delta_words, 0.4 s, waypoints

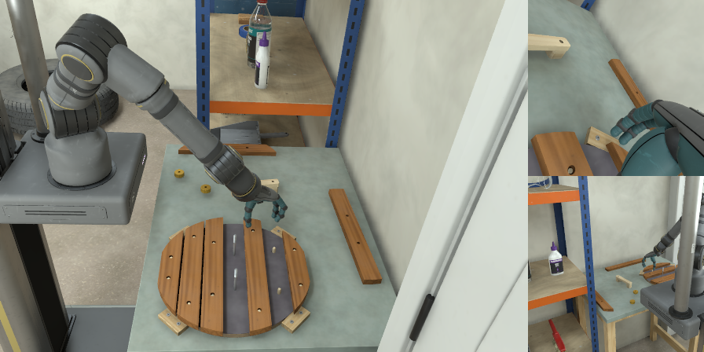R 46 690 799, 0 100 0, 89 0 46, 57, tips 12 4 104, 18 73 105, 3 74 105. Base. Camera 759, 4 58 81, 100 -7 0

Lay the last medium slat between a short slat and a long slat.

R left 43 down 1 away 163 ccw 29 open 1t500500500i500500500m500500500 B500500500
